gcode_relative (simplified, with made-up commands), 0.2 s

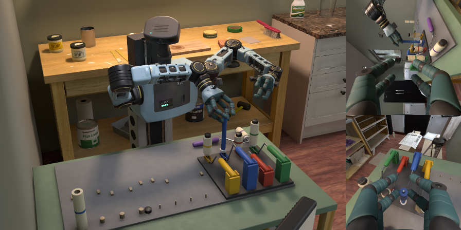R 510 1 203, 80 10 -59, 13 -99 1, 23, tips 18 -20 131, 19 20 131, -19 15 130, -19 -14 130. L 363 310 177, 49 -87 -1, -2 0 -100, 34, tips 18 26 131, 19 -25 130, -19 -25 131, -19 25 131. Base. Camera 1610 -910 950, -76 46 -46, 53 85 -1

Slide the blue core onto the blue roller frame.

T1 G91 G1 X0.0 Y0.0 Z6.2 A0.0 B0.0 C0.0 S28.9
T1 M100 (thumb) 0.0 -4.0 0.0
T1 M100 (index) 0.0 4.1 0.0
T1 M100 (middle) 0.0 6.4 1.2
T1 M100 (ring) 0.0 -6.3 1.2
T2 G91 G1 X0.0 Y0.0 Z0.0 A0.0 B0.0 C0.0 S35.2
